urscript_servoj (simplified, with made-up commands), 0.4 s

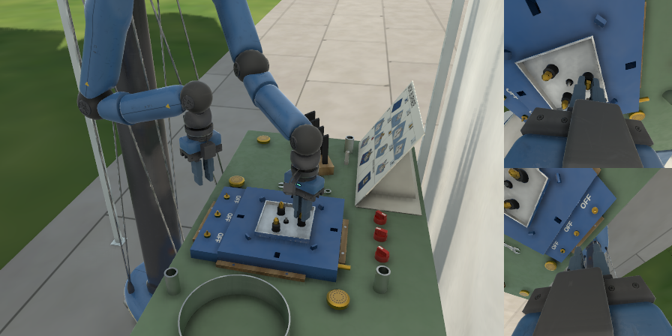R joints 0 -31 138 0 -107 29, 240 -216 181, 0 0 -100, -50 -87 0, 21. L joints -41 34 46 0 -80 114, 487 -135 78, 0 0 -100, 96 -30 0, 14. Torso joints 831. Base. Camera 736 -1004 768, -35 78 -52, 91 40 -1
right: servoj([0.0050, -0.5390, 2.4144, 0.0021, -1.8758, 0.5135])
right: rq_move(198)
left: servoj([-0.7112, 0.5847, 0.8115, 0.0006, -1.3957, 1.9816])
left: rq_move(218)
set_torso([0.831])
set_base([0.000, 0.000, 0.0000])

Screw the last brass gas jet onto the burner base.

left: servoj([-0.7111, 0.5859, 0.8112, 0.0007, -1.3976, 1.0235])
left: rq_move(255)
set_base([0.000, 0.000, 0.0002])
